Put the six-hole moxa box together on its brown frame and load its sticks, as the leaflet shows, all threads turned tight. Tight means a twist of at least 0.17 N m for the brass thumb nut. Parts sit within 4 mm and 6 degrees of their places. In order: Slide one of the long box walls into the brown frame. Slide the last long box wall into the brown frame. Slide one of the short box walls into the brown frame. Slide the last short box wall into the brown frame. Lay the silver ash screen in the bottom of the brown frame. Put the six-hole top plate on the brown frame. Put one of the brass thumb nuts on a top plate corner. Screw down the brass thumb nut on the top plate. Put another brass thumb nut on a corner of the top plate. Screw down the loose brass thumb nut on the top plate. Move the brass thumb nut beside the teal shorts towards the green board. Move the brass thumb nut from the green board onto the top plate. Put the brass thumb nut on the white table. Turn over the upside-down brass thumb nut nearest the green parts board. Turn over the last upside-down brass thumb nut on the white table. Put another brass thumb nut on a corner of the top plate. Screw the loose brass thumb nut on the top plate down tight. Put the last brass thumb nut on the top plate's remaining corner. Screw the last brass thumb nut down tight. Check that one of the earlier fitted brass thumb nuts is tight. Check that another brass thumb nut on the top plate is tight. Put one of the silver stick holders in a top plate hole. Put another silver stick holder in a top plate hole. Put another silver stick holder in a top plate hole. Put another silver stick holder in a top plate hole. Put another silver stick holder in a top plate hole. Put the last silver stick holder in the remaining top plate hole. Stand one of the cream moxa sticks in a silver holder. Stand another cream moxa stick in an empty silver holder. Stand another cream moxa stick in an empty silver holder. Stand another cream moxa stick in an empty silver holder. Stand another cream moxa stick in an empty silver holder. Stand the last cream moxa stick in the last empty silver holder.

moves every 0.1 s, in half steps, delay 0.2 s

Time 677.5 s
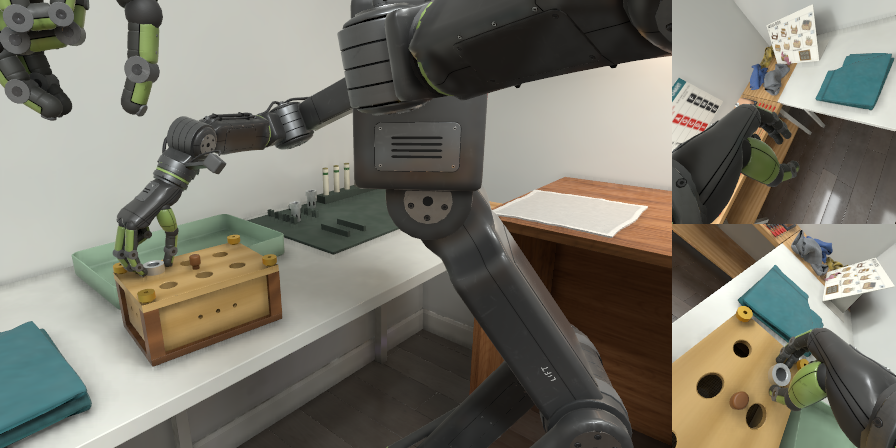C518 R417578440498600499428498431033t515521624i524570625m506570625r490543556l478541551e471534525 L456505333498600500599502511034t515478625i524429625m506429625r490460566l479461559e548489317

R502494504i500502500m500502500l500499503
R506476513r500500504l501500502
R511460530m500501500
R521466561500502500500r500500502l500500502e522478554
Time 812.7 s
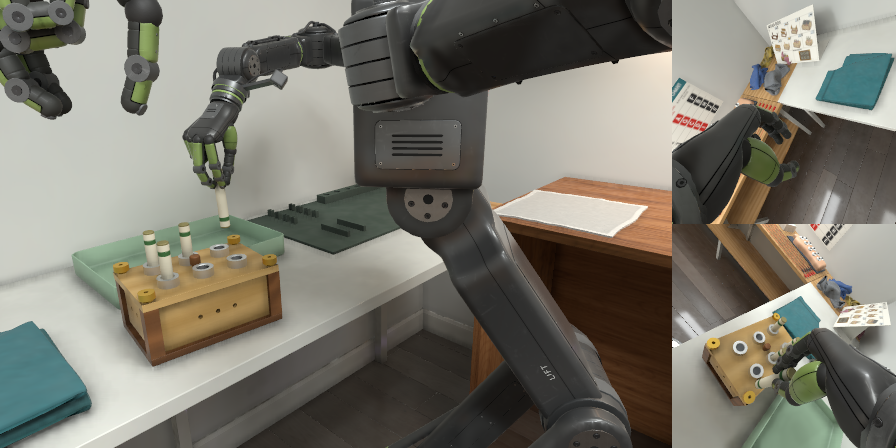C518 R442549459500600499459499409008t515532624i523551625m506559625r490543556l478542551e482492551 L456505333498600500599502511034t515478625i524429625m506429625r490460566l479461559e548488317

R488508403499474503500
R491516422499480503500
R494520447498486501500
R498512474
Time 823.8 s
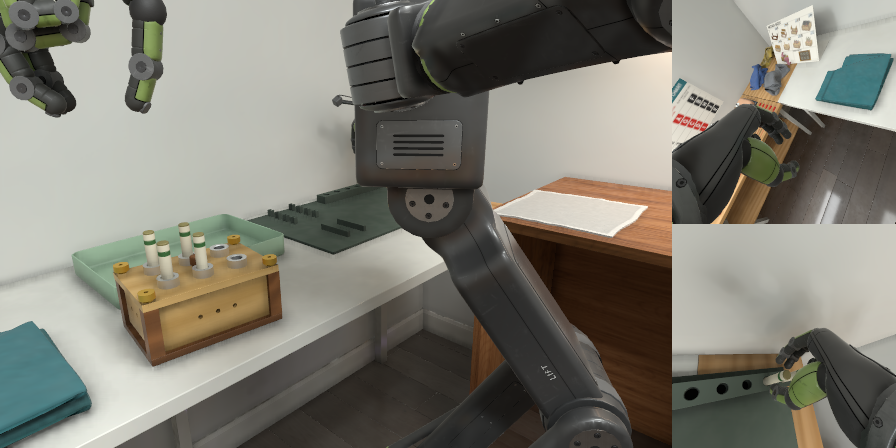C518 R515571660498600500486500599030t515524624i524569626m506569625r490540566l479539560e554503571 L457504333498600500599502511034t515478625i524429625m506429625r490460566l479461559e548489317

hold
hold
hold
hold
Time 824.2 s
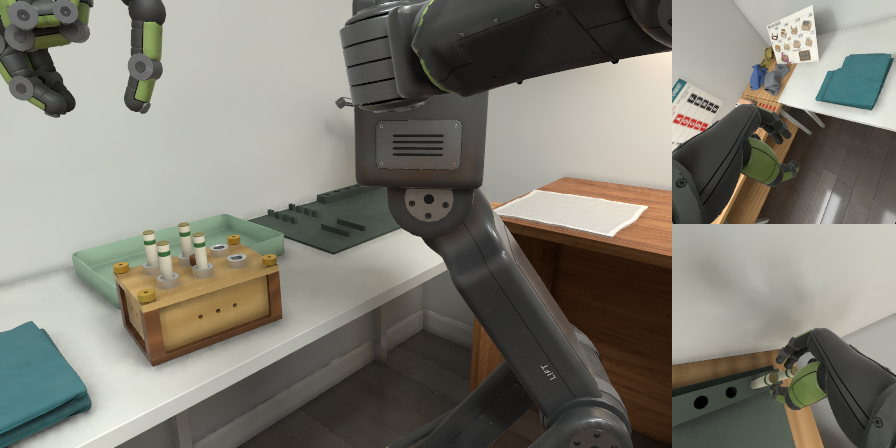C518 R519573665498600501496499600030t515524624i524569626m506569625r490540566l479539560e548503572 L457504333498600500599502511034t515478625i524429625m506429625r490460566l479461559e548489317

hold
R496498495
hold
R496496497
hold
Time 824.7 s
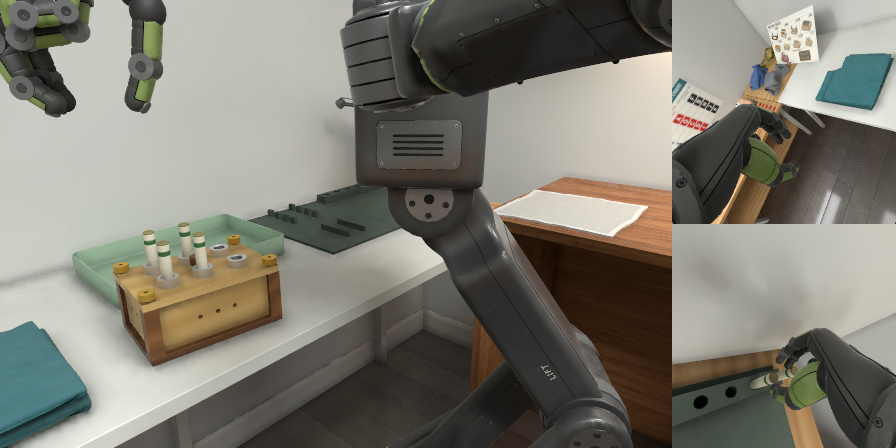C518 R519573665498600501496499600030t515524624i524569626m506569625r490540566l479539560e548503572 L457504333498600500599502511034t515478625i524429625m506429625r490460566l479461559e548489317

hold
R497508499
R499520498
R499528498
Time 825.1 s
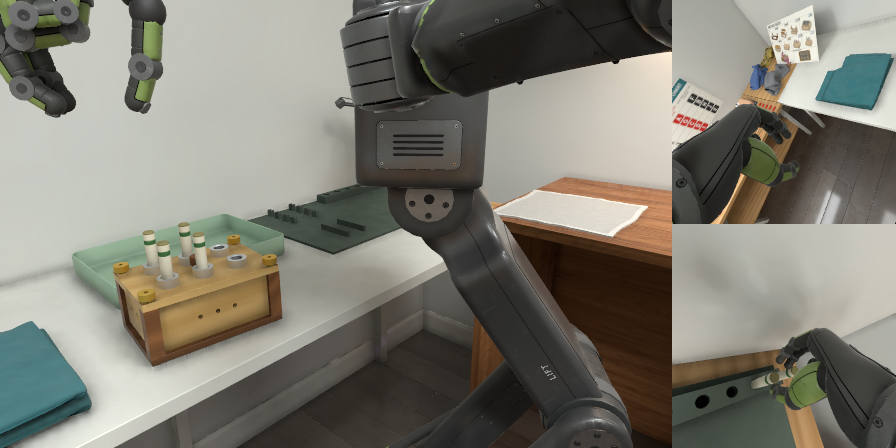C518 R519573665498600501496499600030t515524624i524569626m506569625r490540566l479539560e548503572 L457504333498600500599502511034t515478625i524429625m506429625r490460566l479461559e548489317

R497532499
R497534499
R497532499
R499518498
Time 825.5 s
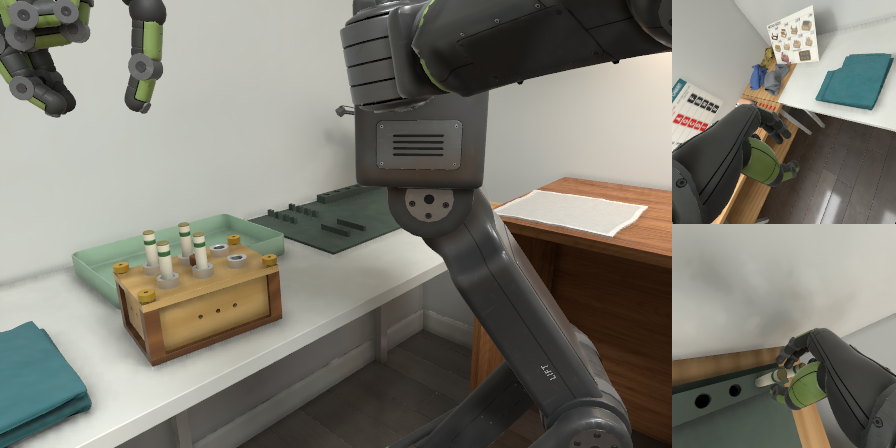C518 R519580665498600501496499600030t515524624i524569626m506569625r490540566l479539560e544505572 L457504333498600500599502511034t515478625i524429625m506429625r490460566l479461559e548489317

R499504498
hold
Rt500505500i500494500m500495500
hold
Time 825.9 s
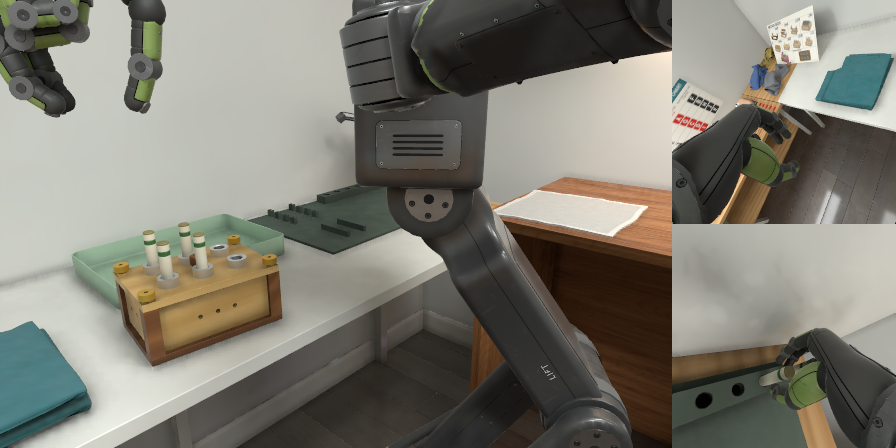C518 R519584665498600501496499600030t515524624i524569626m506569625r490540566l479539560e541507572 L457504333498600500599502511034t515478625i524429625m506429625r490460566l479461559e548489317

Rt500505500i500494500m500495500
Rt500504500i500494500m500495500
Rt500504500i500494500m500495500
Rt500504500i500494500m500495500
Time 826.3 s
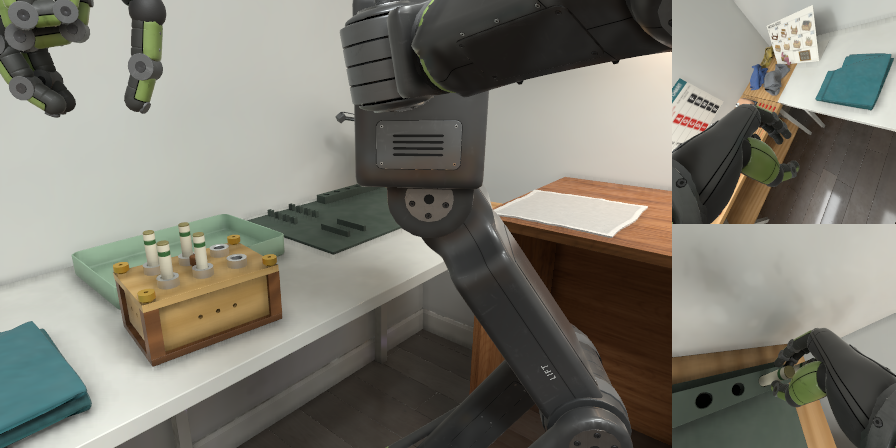C518 R519584665498600501496499600019t515529624i524562626m506564625r490540566l479539560e541507572 L457504333498600500599502511034t515478625i524429625m506429625r490460566l479461559e548489317

Rt500504500i499494500m500495500
Rt500501500i499496500m500499500
Rt500506499i499497499m500498499l500500499
Rt501511497i499496498m500497498r500500497l501500498
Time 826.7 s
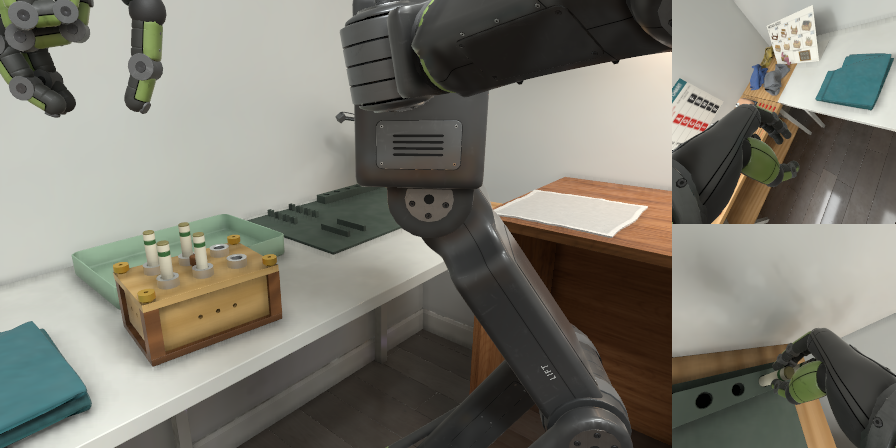C518 R519584665498600501496499600012t515531625i524556626m506559626r490540566l479539560e541507572 L457504333498600500599502511034t515478625i524429625m506429625r490460566l479461559e548489317

Rt501510497i499497498l501500497
Rr500500497
Ri499496498r500500497l501500497
Rt500507498r500500497
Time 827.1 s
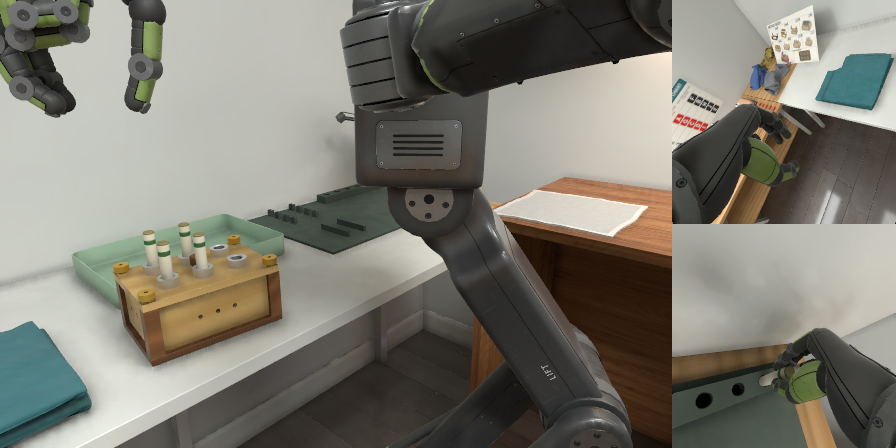C518 R519584665498600501496499600010t515533625i524557626m506560625r490540563l479539557e541507572 L457504333498600500599502511034t515478625i524429625m506429625r490460566l479461559e548489317

hold
R497494499r500500497l500500498
R497476499
R496456495
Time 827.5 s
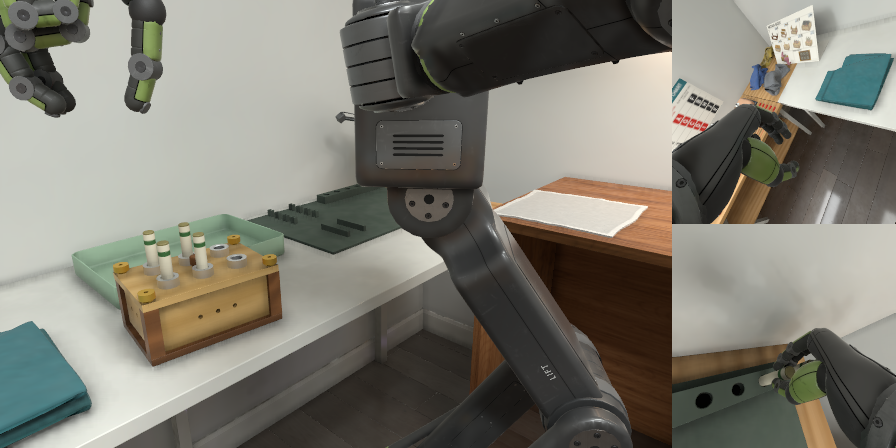C518 R519584665498600501496499600010t515533624i524556625m506560625r490540560l479539555e541507572 L457504333498600500599502511034t515478625i524429625m506429625r490460566l479461559e548489317

R482448486500498500500r500501498l500501499
R464450476500496500500
R442458459500492500500
R426466445500488500500t501509497m500495498r499501499l500501499
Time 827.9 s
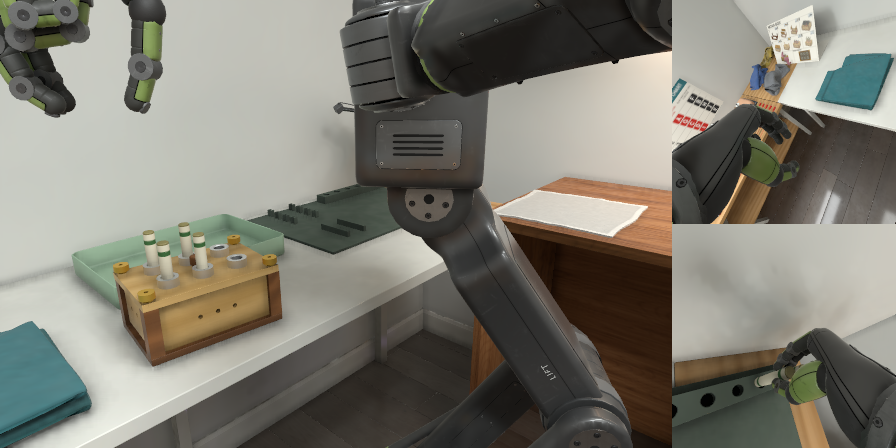C518 R516575663498600501495499600010t515533624i524556625m506560625r491540558l479539553e547504572 L457504333498600500599502511034t515478625i524429625m506429625r490460566l479461559e548489317

R420470437500486500500t501511497i499495499
R424474432499486498500i499495498m499494497r499501499l500501499
R425478425499488498500r500502499l500501499
R431480423500488500500
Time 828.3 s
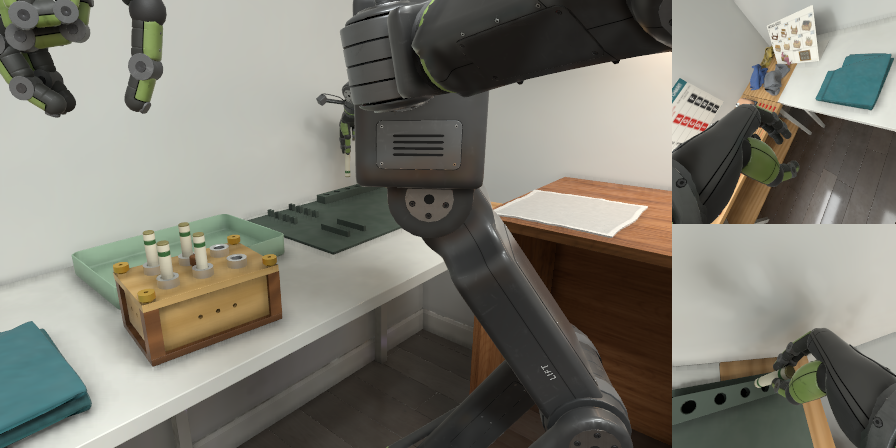C518 R501568651497600501486499599010t515533624i524556626m507560625r490541557l478541552e555503571 L457504333498600500599502511034t515478625i524429625m506429625r490460566l479461559e548489317

R435482418500488500500m500495498
R439484416498488501500
R440486414498488501500
R443486412499488498500
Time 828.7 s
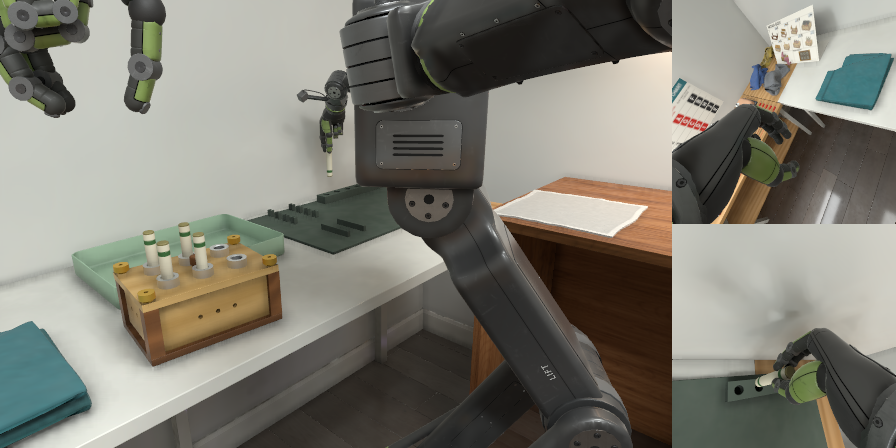C518 R486564633498600501477499597010t515533624i524556625m506559625r490543556l478542551e558503570 L457504333498600500599502511034t515478625i524429625m506429625r490460566l479461559e548489317

R447486410499490498500
R451486408498490501500
R454488407498490501500
R455488404500490500500
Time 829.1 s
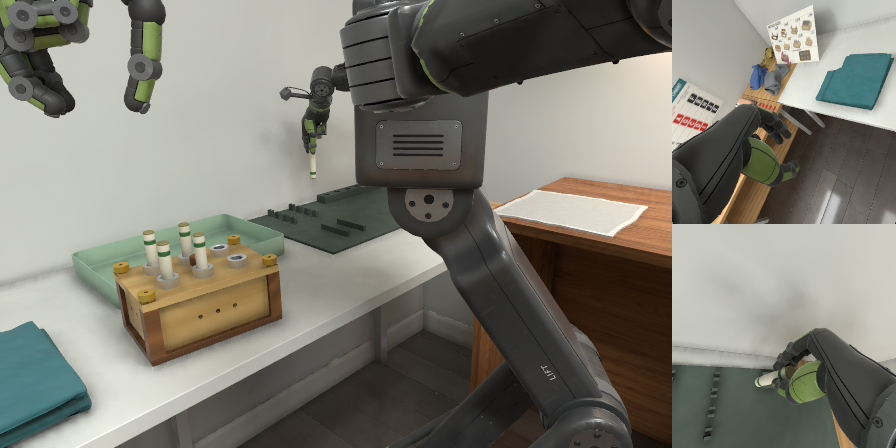C518 R475561613498600501469499595010t515533624i524556625m506560625r490543556l478542551e557502570 L457504333498600500599502511034t515478625i524429625m506429625r490460566l479461559e548489317

R457490403499490498500
R460490404497490499500
R461490403497490499500
R465490401500490500500
